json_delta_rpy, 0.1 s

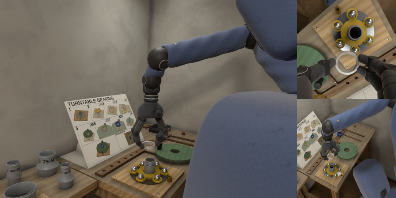R 598 77 112, 1 0 -100, 0 100 0, 50, tips 0 -36 176, 15 36 178, -15 36 178. Base. Camera -158 345 417, 94 -32 -15, -32 -95 4

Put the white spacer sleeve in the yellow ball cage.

{"arm": {"position": {"x": -20.8, "y": 4.7, "z": -0.4}, "rotation": {"roll": 0.1, "pitch": -0.1, "yaw": 2.8}, "grip": 0.23}}
